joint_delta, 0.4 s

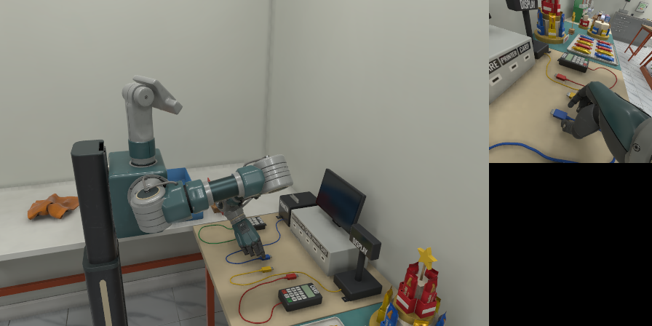R joints 103 3 -127 115 -100 96 30, 429 -29 34, 43 -1 -90, -1 -100 0, 17, tips 15 24 124, 15 69 125, 6 43 74, -10 40 66, -22 39 60. Torso joints 638. Base. Camera 14 -1052 825, 30 88 -38, 95 -31 2

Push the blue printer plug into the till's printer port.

R452511506474457518489499t500500500i500500500m500500500r500500500l500500500 B500500500
